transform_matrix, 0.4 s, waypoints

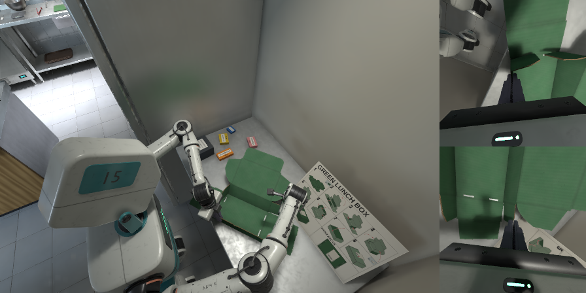R 648 -77 113, 16 21 -96, 76 60 26, 3. L 357 13 60, 18 -15 -97, 79 62 6, 2. Base. Camera 252 -331 1066, 22 58 -78, 91 -41 -4
right matrix: -0.633 0.757 0.163 0.648 0.772 0.601 0.207 -0.077 0.059 0.257 -0.965 0.113; gripper: 0.003
left matrix: -0.592 0.785 0.183 0.357 0.773 0.617 -0.146 0.013 -0.227 0.055 -0.972 0.060; gripper: 0.002
base: 0.000 0.000 0.000

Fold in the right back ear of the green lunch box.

right matrix: -0.634 0.753 0.175 0.686 0.771 0.597 0.221 -0.055 0.062 0.275 -0.959 0.049; gripper: 0.000
left matrix: -0.599 0.786 0.154 0.357 0.773 0.618 -0.142 0.015 -0.207 0.034 -0.978 0.046; gripper: 0.000
